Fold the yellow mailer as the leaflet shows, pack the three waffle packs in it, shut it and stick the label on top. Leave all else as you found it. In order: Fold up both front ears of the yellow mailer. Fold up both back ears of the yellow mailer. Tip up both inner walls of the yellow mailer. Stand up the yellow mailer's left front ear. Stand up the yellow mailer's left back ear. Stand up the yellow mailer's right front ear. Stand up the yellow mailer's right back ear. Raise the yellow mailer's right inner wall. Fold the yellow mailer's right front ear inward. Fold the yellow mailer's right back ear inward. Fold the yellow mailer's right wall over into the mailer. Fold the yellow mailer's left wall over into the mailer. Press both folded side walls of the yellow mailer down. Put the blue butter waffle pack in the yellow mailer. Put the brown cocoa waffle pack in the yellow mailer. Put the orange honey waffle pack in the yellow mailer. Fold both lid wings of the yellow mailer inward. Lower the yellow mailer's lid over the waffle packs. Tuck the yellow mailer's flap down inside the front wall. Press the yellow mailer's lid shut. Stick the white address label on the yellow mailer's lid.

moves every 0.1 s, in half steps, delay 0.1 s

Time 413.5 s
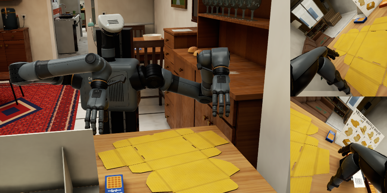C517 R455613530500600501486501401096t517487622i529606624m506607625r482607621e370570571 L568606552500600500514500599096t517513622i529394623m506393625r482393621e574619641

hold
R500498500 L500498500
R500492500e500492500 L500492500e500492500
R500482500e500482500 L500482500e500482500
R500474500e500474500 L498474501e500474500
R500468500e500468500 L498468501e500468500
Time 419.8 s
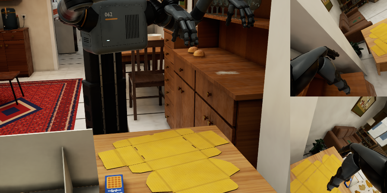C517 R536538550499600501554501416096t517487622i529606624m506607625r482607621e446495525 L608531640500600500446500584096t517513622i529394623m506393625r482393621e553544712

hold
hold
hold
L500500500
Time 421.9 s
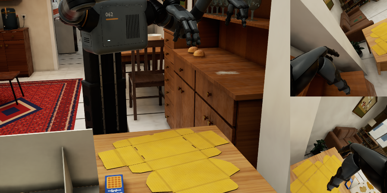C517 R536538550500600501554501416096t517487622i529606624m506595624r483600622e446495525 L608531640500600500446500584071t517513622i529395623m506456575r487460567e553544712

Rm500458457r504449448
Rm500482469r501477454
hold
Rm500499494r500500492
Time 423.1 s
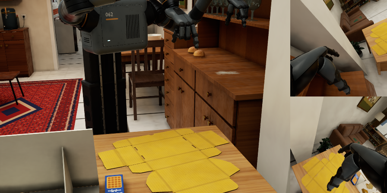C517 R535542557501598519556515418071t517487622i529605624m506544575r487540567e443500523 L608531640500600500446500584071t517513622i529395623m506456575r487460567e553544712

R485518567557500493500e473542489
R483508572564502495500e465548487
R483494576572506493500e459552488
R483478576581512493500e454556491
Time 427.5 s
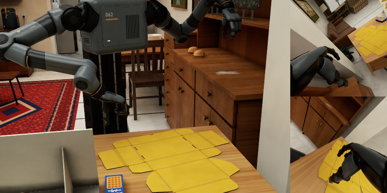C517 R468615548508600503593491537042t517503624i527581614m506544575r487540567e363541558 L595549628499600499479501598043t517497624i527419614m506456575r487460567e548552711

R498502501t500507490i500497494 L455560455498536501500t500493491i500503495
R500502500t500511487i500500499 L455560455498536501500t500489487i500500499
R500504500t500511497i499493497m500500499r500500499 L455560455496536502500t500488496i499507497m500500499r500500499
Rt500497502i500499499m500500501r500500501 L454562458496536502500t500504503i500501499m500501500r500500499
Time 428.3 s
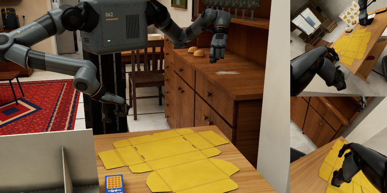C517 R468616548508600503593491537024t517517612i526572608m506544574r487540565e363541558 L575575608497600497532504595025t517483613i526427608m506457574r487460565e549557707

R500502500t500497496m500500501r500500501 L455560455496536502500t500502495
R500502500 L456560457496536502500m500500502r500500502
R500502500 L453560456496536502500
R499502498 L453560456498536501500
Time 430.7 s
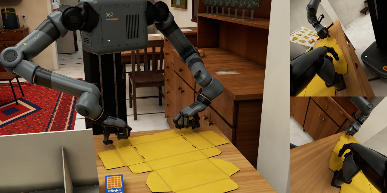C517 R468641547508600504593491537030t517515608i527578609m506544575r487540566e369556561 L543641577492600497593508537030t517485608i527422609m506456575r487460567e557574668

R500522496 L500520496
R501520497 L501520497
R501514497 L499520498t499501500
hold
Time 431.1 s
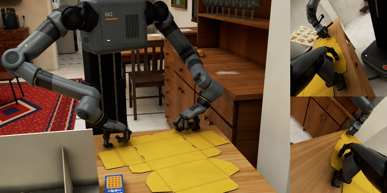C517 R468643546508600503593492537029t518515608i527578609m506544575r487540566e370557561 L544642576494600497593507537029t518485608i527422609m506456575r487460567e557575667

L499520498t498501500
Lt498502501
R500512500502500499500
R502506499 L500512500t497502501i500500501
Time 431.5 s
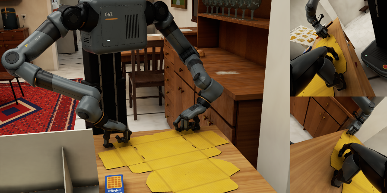C517 R468643546507600502593492537029t518515608i527578609m506544575r487540566e370557561 L544642576494600497593507537029t518485608i527422609m506456575r487460567e557575667

R504500500t499499501 L500504500i500500501
R510500502 L496502497
R513500505 L490502493
R514502507t499499500 L486502493
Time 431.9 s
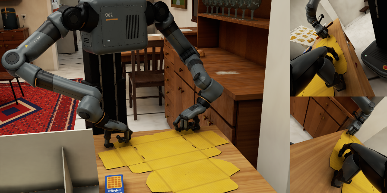C517 R470643547507600503593492537030t517514608i527578609m506544575r487540566e371558561 L543642576493600497593507537031t517486608i527422609m506456575r487460567e557575667

R514502507 L483502492t498500500
R512504507
Rt500502500 L489504494t498497499
Rt500504499 Lt498495499
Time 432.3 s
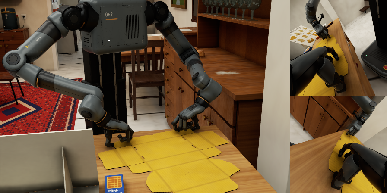C517 R470643547507600503593493537033t517511609i527578609m506544575r487540566e371558561 L542641575494600497592507537034t517489609i527422610m506456575r487460567e556575667

hold
R509504505t500505499 Lt499494498
R511498504t500506499 L487498495t499493498
R511492499501496497500 L483494497498498505500
R508492483501484497500t500507498 L468492506497486504500t499492497
R504494467501472497500t500508497 L453494518498474501500
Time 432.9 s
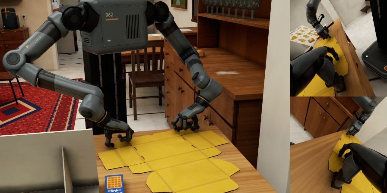C517 R470643544506600503590493544033t517511610i527578609m506544575r487540566e372558559 L540641577493600496589507544033t516488610i527422610m506456575r487460567e555575670

R506492466499472503500t500508496 L449494519503474496500t500491496
R511492477495478509500t500509495 L455494512506480493500t500492495
R516490492491488518500 L465490501508490485500t501492495
R519484507487494524500t500508495 L472484493514496478500
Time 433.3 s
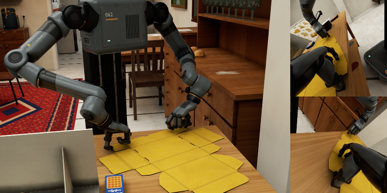C517 R469642538498600499584502555031t518513610i527578609m506544575r487540566e377557552 L535640580502600501583498555031t516487609i527422610m506456575r487460567e551576677

R522480514483498525500 L474480488517500475500t501492494
R524480518481500526500t499508494 L472480487517502475500
R527480520481500526500 L470482483517502475500
R530484521483498525500t499508494 L467484482517502475500t500493494
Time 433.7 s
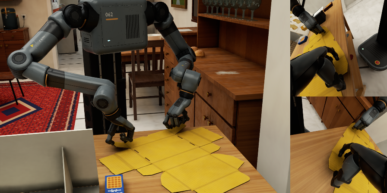C517 R471637539477596485580528553031t518514609i527578609m506544575r487540566e382558549 L534636579522596514580473554030t517486609i527422610m506456575r487460567e553577670

R531488523485498525500t499508494 L465488481517500475500
R530492521486500522500t499508494 L468492484517500479500
R519492513499500503500 L481494491504502500500
R504492505514498482500t498507494 L496494500490502520500
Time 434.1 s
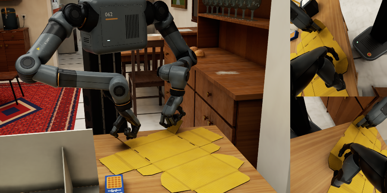C517 R473633540465590476576543549028t518516607i527578609m506544575r487540566e388560546 L531631578535591523575458551027t517483607i527422610m506456575r487460567e553578662

R495492498522498472500t498505495 L504494505483500530500t500496496e496494548
R497492488522500472500t498502497 L513492500483500530500t500499497
R512496459518500476500t499498498 L535496475485500525500t501502499
R527502430513500481500t500495501 L555502448487500519500t500506501
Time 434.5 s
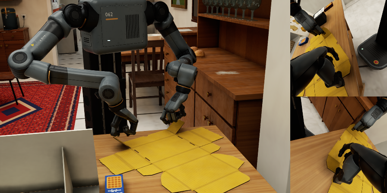C517 R475631535485598490582518554022t516523604i527578609m506544575r487540566e382556547 L535630574515598510582482554023t518478605i527422610m506456575r487460567e553577669

R539506413510500484500t501492503 L565508430491500518500t500507503
R542510410510500484500t501493503 L565510428492500515500t500506503
R541510413510500484500 L565510428491500513500
R537508414508500485500t500498501 L565508430491500513500
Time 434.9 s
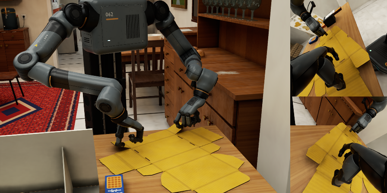C517 R483633518495600497583506555029t517516608i527578609m506544575r487540566e392558542 L547632560505600504583494555029t517485608i527422610m506456575r487460567e557575656

R537508414507500488500 L565508430491500513500t500501500
R540508415507500488500 L563510431491500513500
R535510424507500488500 L555508439492500511500
R527508439507500490500 L544506453493498508500
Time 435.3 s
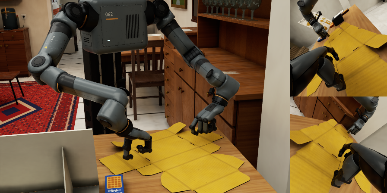C517 R493635499506600505583493555029t517515608i527578609m506544575r487540566e409560537 L561633544494600497583507555030t517485608i527422610m506456575r487460567e559571640

R513504467 L526504475495498504500
L506500493
hold
hold
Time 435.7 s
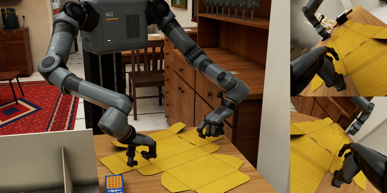C517 R494635497507600505583492555029t517515608i527578609m506544575r487540566e414560536 L563633542493600495583509555030t517485608i527422610m506456575r487460567e559570636

L501502502
hold
R499502498 L503504501
L503502501
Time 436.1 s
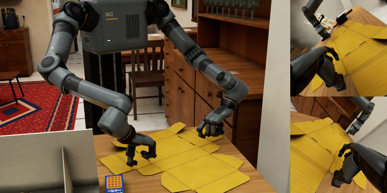C517 R494636497506600505583492555029t517515608i527578609m506544575r487540566e414560536 L563634542493600495583509555030t517485608i527422610m506456575r487460567e559570636

R500500500
hold
hold
R500516500 L498516496
R502532499 L496532495
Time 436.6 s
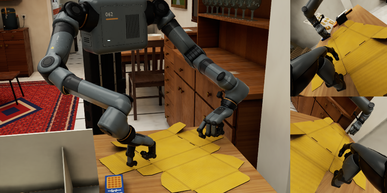C517 R494636496507600505583492555029t517515608i527578609m506544575r487540566e415560536 L563634542493600495583509555030t517485608i527422610m506456575r487460567e559570635

R502538499 L496540495
R504534498 L495536494500502500500
R508520503499502498500 L492520493
R512506507 L487506491
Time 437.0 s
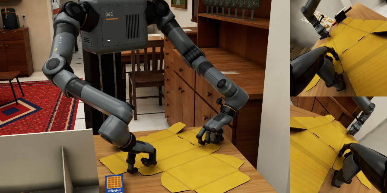C517 R495643497507600505583491555029t517515608i527578609m506544575r487540566e419562537 L562642540492600495583509555030t517485608i527422610m506456575r487460567e557570631

R513502509500500500500 L485504492
R516502510 L484504490
hold
hold
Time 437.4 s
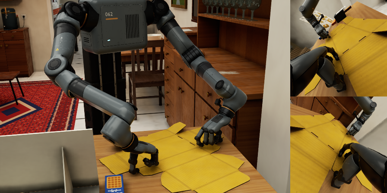C517 R496643497506600504583492555032t518512609i527578609m506544575r487540566e420562537 L561641539494600496583508555033t518488609i527422610m506456575r487460567e556570630

L489506494t499496499
Rt500504499
Lt499495499
R510500507499500503500t500505498 L489500494501500497500t499494498
R511494508495500509500t499505498 L488494493506500493500
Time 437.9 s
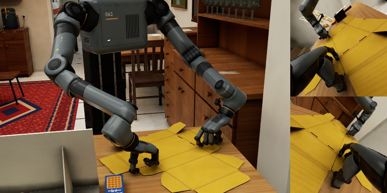C517 R496643497505600503584494554032t518512609i527578609m506544575r487540566e419562537 L561641539495600497583506555032t518488609i527422610m506456575r487460567e556570631

R511486510490498516500 L485486492510500484500t499494498
R516478510484498523500t499506497 L482478491513500476500t499494497
R519474513481500526500 L480474490516502473500t499494497
R521476517481500526500t499506496 L479476488518502472500t499493496
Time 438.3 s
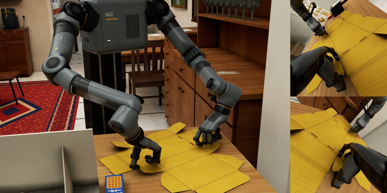C517 R496639498486599490583517554031t517513609i527578609m506544575r487540566e418560535 L560637539514599509582483555031t517486609i527422610m506456575r487460567e557570630

R524482518482498528500 L475480485519502474500
R526488519484498527500t500506496 L473484484519500474500t500494496
R529490520484500527500 L471488480518500472500
R527492520485500525500 L472490482516502477500
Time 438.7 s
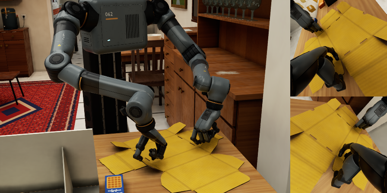C517 R499634499466591477577541549030t517514608i527578609m506544575r487540566e422557533 L558633537534591522576459551030t517485608i527422610m506456575r487460567e556567624

R517490512499498503500 L482490491502502499500
R502490504515498480500 L498490501488500521500
R481492498521498470500 L509492514480500533500
R466492498522500467500e438500505 L516492530480500533500t500499498
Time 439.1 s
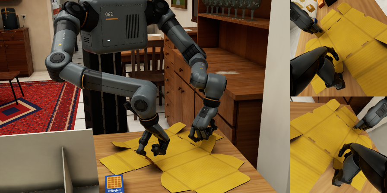C517 R498632500478597486580526553025t517520606i527578609m506544575r487540566e418557533 L558631538521597514581475553024t517480606i527422610m506456575r487460567e558568627

R434500504520500471500t501498500e417498512 L525500563482500528500t500503500
R402510513517500475500t500495502 L528510593483500525500t500505502
R387516518516500477500t500495502 L528518608485500525500t500505502
R389518517516500477500 L528518608487500524500
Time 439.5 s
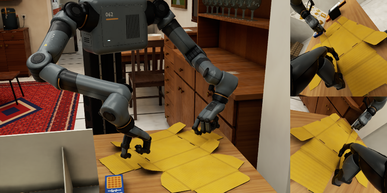C517 R481634502495600496583506555028t517516607i527578609m506544575r487540566e399557538 L562632555505600503583495555028t517484607i527422610m506456575r487460567e561572648

R403518514515500480500 L527518596488500521500
R423514510513500485500 L523516578491500518500
R456508505507500492500 L514510544496500511500
R484504503 L507504514
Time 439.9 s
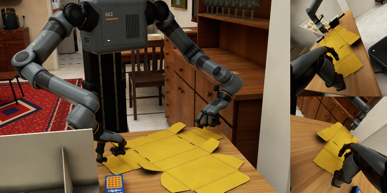C517 R465636505507600504583492555029t517515608i527578609m506544575r487540566e387556544 L566635570493600495583509555029t517485608i527422610m506456575r487460567e560572663

hold
L500500500500500500500
hold
R500500500
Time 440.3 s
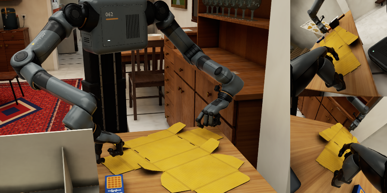C517 R465636505507600505583492555029t517515608i527578609m506544575r487540566e387556544 L566635571493600495583509555029t517485608i527422610m506456575r487460567e560572664

L500500500
hold
L499500498
hold
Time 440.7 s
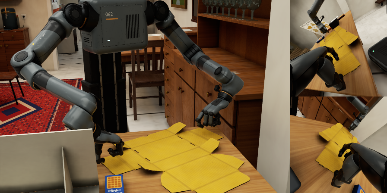C517 R465637505507600505583492555029t517515608i527578609m506544575r487540566e387556544 L566635570493600495583509555029t517485608i527422610m506456575r487460567e560572664

L497498499
hold
hold
hold
R500514500 L500514500
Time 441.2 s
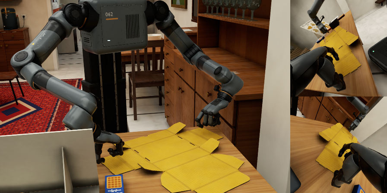C517 R465636505507600505583492555029t517515608i527578609m506544575r487540566e387556544 L566635570493600495583509555029t517485608i527422610m506456575r487460567e560572664

R501528502 L498528501
R501534502 L497534499
R501530502 L496530497
R506518504 L493518494
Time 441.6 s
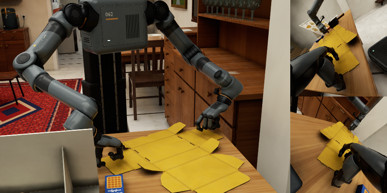C517 R465642505507600505583492555029t517515608i527578609m506544575r487540566e390559544 L566641570492600495583509555029t517485608i527422610m506456575r487460567e559573662

R510506507500500500500 L488506493
R513502509 L485502492
R513502509 L485502492
R513504509
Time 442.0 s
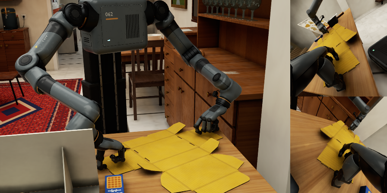C517 R467643506506600504583492555031t517513608i527578609m506544575r487540566e390559544 L564642569493600495583508555031t517487608i527422610m506456575r487460567e559574661

R511504508 L489504494t500498500
hold
Rt500503499 Lt500497499
Rt500504499 Lt500496499
R508498507499500503500 L489500496503500496500t500495498
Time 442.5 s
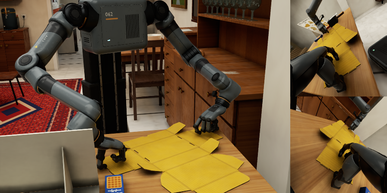C517 R467643506506600504583493555032t517512609i527578609m506544575r487540566e390559544 L564641569494600495583508555032t517488609i527422610m506456575r487460567e558574661

R508492507495500509500t500505499 L489492496507500490500
R512484507489498518500 L489484494512502483500t500495498
R513478509483498525500t500506497 L485478492516502477500t500495498
R518476511480500529500 L482476489518500472500t500495497
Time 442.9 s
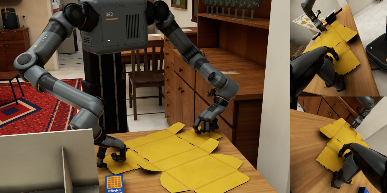C517 R467641506495600498583505555032t517512610i527578609m506544575r487540566e389556543 L564640569504600503583495555031t517487609i527422610m506456575r487460567e560573661

R520478515480500529500t500506497e509482481 L479478488519500469500
R524480518482500528500t500506496e517486479 L475480485520502471500t500494497
R526484519482500528500 L473484484518502472500
R529488520482498528500t500506496 L472486482518500472500t500494496
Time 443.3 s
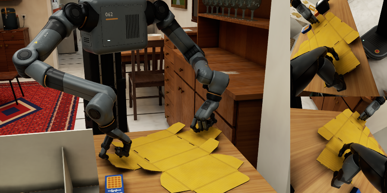C517 R469636507470594481579535551031t517514609i527578609m506544575r487540566e392553539 L562635568529594519578465552031t518487609i527422610m506456575r487460567e562572655

R529492520483498525500 L472490482519500474500
R523498516490500516500t500506496 L476496487512502483500
Rt500506496 L485504492t499495496
hold
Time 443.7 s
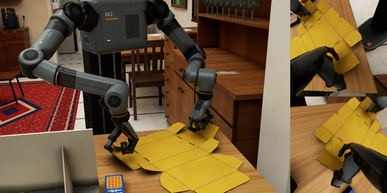C517 R471633508459587473573549547029t518515608i527578609m506544575r487540566e396554537 L560632566542587527572450548029t518485608i527422610m506456575r487460567e561571650

R509508509502498499500
hold
Rt499504497
R507512506
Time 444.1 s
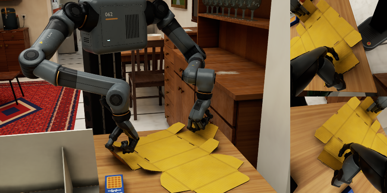C517 R471633509459587472573550547028t517516607i527578609m506544575r487540566e396554537 L560632566542587527572450548029t518484607i527422610m506456575r487460567e561571650

Rt499503497 Lt499497498
hold
Rt500502498
R504506503507500492500 L495504498494500511500t499498498
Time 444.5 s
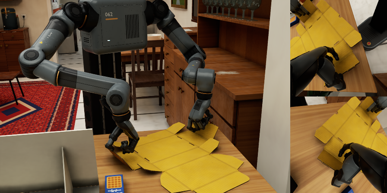C517 R471633509459587472573550547028t517516607i527578609m506544575r487540566e396554537 L559632566542587527572450548029t517484607i527422610m506456575r487460567e561571650

R497496499516500482500 L501492502487500524500
R496486500519498475500t499497506i500505508 L502486510483500530500
R502478504520498471500t499489514i501511515 L497482517481500531500e494504549
R521474517517500475500t499482516i501515514 L477484526479500532500t500503501
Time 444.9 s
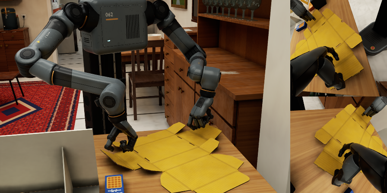C517 R472631509474595483579531553035t517513614i527584618m506544575r487540566e390552538 L559629568524596516580471553026t517481606i527422610m506456575r487460567e562572658

R548476537513500481500t500481510i501516508 L449490537481500531500
R567478548510500484500t501484503i501508503 L434496542481500531500t501504501
R573478552509500487500i501506500 L429500542481500531500
R573480552509500487500 L433500540480500529500
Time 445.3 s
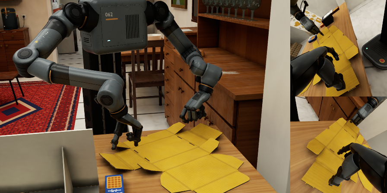C517 R485626519486599491582516555064t517492623i528600625m506544575r487540566e393554539 L545628575502600501584498555029t517485608i527422610m506456575r487460567e556574673

R570480551509500487500 L439500535483500525500
R571484553508500485500 L456500525489500518500
R573492552508500485500 L481500511
R566516547508500489500
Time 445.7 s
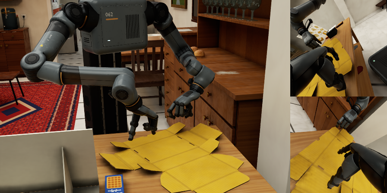C517 R499622529495600497583505555066t517491623i529602625m506544575r487540566e400560539 L535628580489599492583514554030t518485608i527422610m506456575r487460567e550574681

R554546536504502494500 L502502499501500502500
R541562527
R529562520501500497500
R517550512
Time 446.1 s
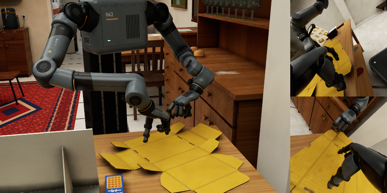C517 R510634537499600500584500555066t517491623i529602625m506544575r487540566e409566542 L535628580488599492583514554030t518485608i527422610m506456575r487460567e550574681

R504538505
R500532500
R500530500
R498522501
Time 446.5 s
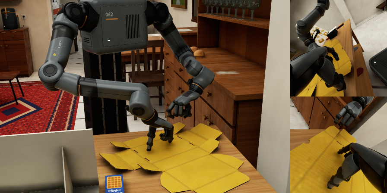C517 R511640537500600500583500555067t517490623i529602625m506544575r487540566e411568544 L535628580488599492583514554030t518485608i527422610m506456575r487460567e550574681

hold
R497520499
Rt500502501
hold
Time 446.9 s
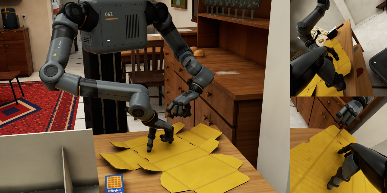C517 R512640538501600501583499555067t517489622i529602625m506544575r487540566e411568544 L535628581488599492583514554030t518485608i527422610m506456575r487460567e550574681

Rt499503501
Rt500505501i500496501
Rt500508502i500492502m500500497r500500497 L503502496
Rt500507502i500493502
